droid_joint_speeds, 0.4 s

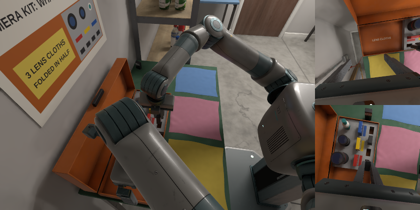R joints 121 5 -111 78 -62 95 -24, 612 -16 904, 0 -26 -97, -100 0 0, 19. L joints 130 37 -110 81 -60 101 -139, 622 284 1019, 0 0 -100, 0 -100 0, 128. Torso joints 462. Base. Camera 535 423 1503, 12 -64 -76, -99 -16 -2

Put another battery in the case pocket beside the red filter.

[-0.02, 0.01, -0.01, 0.03, -0.02, -0.03, 0.02, 0.87, 0.00, 0.00, 0.00, 0.00, 0.00, 0.00, 0.00, 0.00, 0.000, 0.000, 0.000, 0.000]
